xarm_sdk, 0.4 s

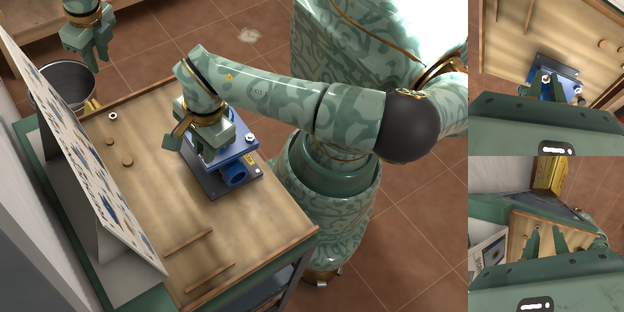R 565 -271 146, -1 -1 -100, -87 -49 1, 27. L 498 47 157, 0 0 -100, 17 -99 0, 16. Base. Camera 742 456 898, -33 -42 -84, -83 55 4
right.set_servo_cartesian([565.1, -271.1, 146.1, 179.3, -0.2, -60.3])
right.set_gripper_position(205)
left.set_servo_cartesian([498.0, 46.9, 156.7, -179.8, -0.1, 9.9])
left.set_gripper_position(126)
base.move(0.0, 0.0, 0.0)

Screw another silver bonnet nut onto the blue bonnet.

right.set_servo_cartesian([565.0, -271.1, 146.3, 179.3, -0.2, -60.3])
left.set_servo_cartesian([497.3, 46.5, 155.1, -180.0, -0.3, 11.1])
left.set_gripper_position(0)
base.move(0.0, -0.1, 0.0)
